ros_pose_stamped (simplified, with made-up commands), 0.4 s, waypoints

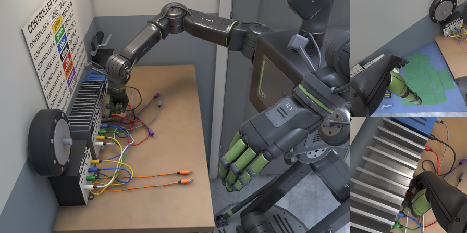R 566 -286 906, 41 42 -81, -25 -80 -54, 1, tips 17 35 106, 19 56 108, 7 45 63, -10 43 56, -22 42 51. L 330 333 1232, 0 0 -100, -100 0 0, 96, tips 15 12 123, 21 -106 124, 4 -106 125, -13 -107 122, -28 -104 102. Base. Camera 548 653 1634, -19 -76 -63, -97 26 -2
right_pose: {position: {x: 0.5663, y: -0.2856, z: 0.9057}, orientation: {x: -0.934, y: 0.179, z: -0.171, w: 0.258}}
right_gripper: {position: 0.0009}
right_thumb: {thumb_x: 0.0165, thumb_y: 0.0347, thumb_z: 0.1060}
right_index: {index_x: 0.0189, index_y: 0.0565, index_z: 0.1083}
right_middle: {middle_x: 0.0068, middle_y: 0.0447, middle_z: 0.0632}
right_ring: {ring_x: -0.0101, ring_y: 0.0428, ring_z: 0.0559}
right_little: {little_x: -0.0218, little_y: 0.0420, little_z: 0.0510}
left_pose: {position: {x: 0.3295, y: 0.3333, z: 1.2321}, orientation: {x: 0.707, y: -0.707, z: 0.000, w: 0.001}}
left_gripper: {position: 0.0960}
left_thumb: {thumb_x: 0.0150, thumb_y: 0.0120, thumb_z: 0.1231}
left_index: {index_x: 0.0211, index_y: -0.1057, index_z: 0.1242}
left_middle: {middle_x: 0.0040, middle_y: -0.1062, middle_z: 0.1253}
left_ring: {ring_x: -0.0125, ring_y: -0.1069, ring_z: 0.1215}
left_little: {little_x: -0.0282, little_y: -0.1044, little_z: 0.1022}
base: {forward: 0.0000, left: 0.0000, turn_left: 0.000}

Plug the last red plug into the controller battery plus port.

right_pose: {position: {x: 0.5416, y: -0.2883, z: 0.9486}, orientation: {x: -0.923, y: 0.240, z: -0.188, w: 0.233}}
right_gripper: {position: 0.0104}
right_thumb: {thumb_x: 0.0167, thumb_y: 0.0267, thumb_z: 0.1073}
right_index: {index_x: 0.0179, index_y: 0.0653, index_z: 0.1078}
right_middle: {middle_x: 0.0068, middle_y: 0.0442, middle_z: 0.0657}
right_ring: {ring_x: -0.0102, ring_y: 0.0429, ring_z: 0.0572}
right_little: {little_x: -0.0211, little_y: 0.0410, little_z: 0.0520}
left_pose: {position: {x: 0.3296, y: 0.3332, z: 1.2321}, orientation: {x: 0.707, y: -0.707, z: 0.001, w: 0.001}}
left_thumb: {thumb_x: 0.0150, thumb_y: 0.0119, thumb_z: 0.1231}
base: {forward: 0.0000, left: 0.0006, turn_left: 0.000}
